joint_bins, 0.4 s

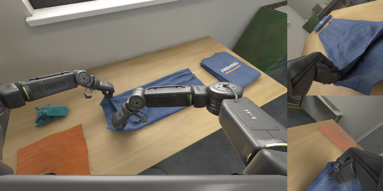R joints 66 15 -98 97 89 -47 -40, 339 110 863, -2 3 -100, -41 91 4, 0, tips 12 29 104, 18 40 105, 4 39 105, -10 38 103, -24 40 92. L joints 72 51 -98 88 103 -38 -41, 525 196 860, -2 4 -100, -41 91 4, 0, tips 13 -35 105, 19 -44 106, 3 -41 105, -11 -38 102, -23 -40 91. Torso joints 769. Base. Head 0 54. Camera 127 2 1429, 58 0 -82, 0 -100 0

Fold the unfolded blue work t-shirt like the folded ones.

132 137 135 137 134 124 126 0 128 128 128 128 128 128 128 128 128 128 128 128 128 128 128 137 125 128 132 121 118 143 0 128 128 128 128 128 128 128 128 128 128 128 128 128 128 128 128 128 128 128 128 128
